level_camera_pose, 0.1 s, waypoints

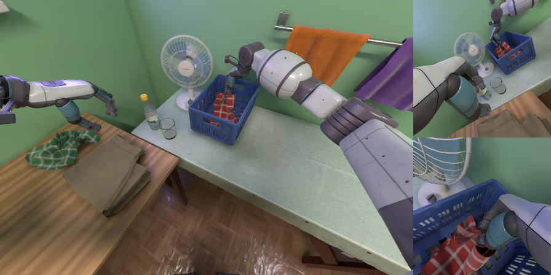R 118 505 709, -19 94 -29, -8 29 96, 0, tips 21 44 154, 30 63 155, 4 64 155. L -326 327 336, 8 98 15, -49 17 -85, 40, tips 22 -28 153, 30 -88 154, 6 -88 155. Base. Head 0 52. Camera 1384, 0 78 62, 100 0 0
R530626427481594471492529596000t500500500i500500500m500500500 L418582334508598515451517415040t500500500i500500500m500500500 B500500500 E500500

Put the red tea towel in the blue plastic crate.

R530627428481591465480532593000t505541482i498476488m502487493 L418582334508599514450517415040 E495498
